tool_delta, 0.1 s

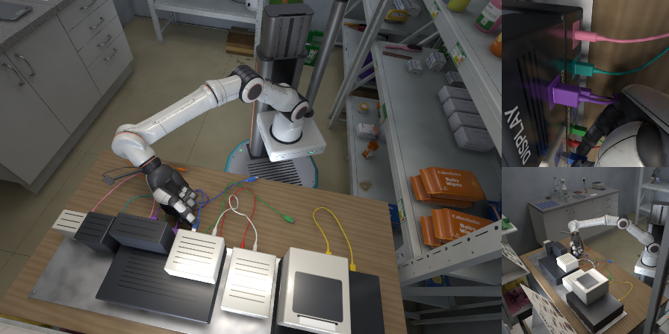R -135 703 283, 76 2 -65, 0 100 2, 0, tips 21 53 176, 23 80 178, 9 64 90, -15 61 79, -31 59 72. Base. Camera 810, 5 82 57, 100 -5 0

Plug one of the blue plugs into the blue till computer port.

R502500501500500500500t503515495i503484494m500499500r500500500l501500500 B500500500
